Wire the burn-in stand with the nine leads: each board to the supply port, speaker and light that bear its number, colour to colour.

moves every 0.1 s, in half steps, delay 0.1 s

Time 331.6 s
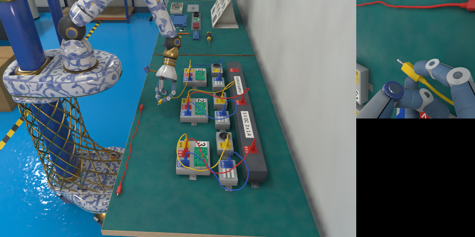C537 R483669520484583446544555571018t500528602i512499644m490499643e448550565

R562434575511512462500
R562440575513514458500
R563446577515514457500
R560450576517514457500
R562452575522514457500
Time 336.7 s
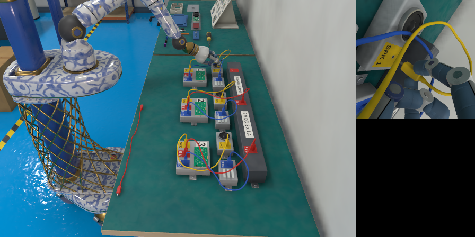C537 R550673604582554518555416503018t500528602i513498644m490499643e450574596

hold
hold
hold
R499502498501500497500
R499506498
R499510498502500499500
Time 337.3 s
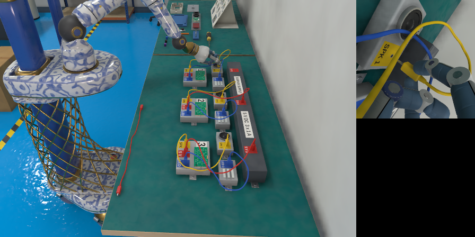C537 R550673604583553519554416503018t500529602i513498644m490499643e450575596

R500510500
R500510500
R500510500
R499516498
R497520499
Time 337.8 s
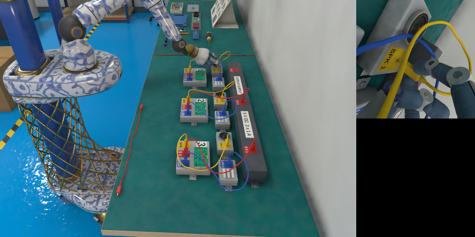C537 R550676604583553519554416502018t500528602i513498644m490499643e452578596

R497514499
hold
R500506500
hold
hold
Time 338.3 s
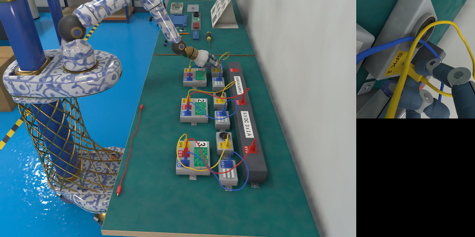C537 R550678604583553519553415502018t500529602i513500644m491501643e452579597

R503500501
R503496501
R503488501
R502480499
R500474500
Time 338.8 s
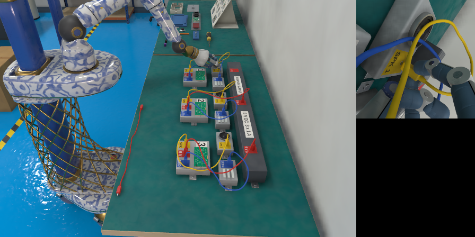C537 R550677604583553519554416503018t500529602i513498644m490499643e452577596

R497476499
R500488500
hold
hold
hold
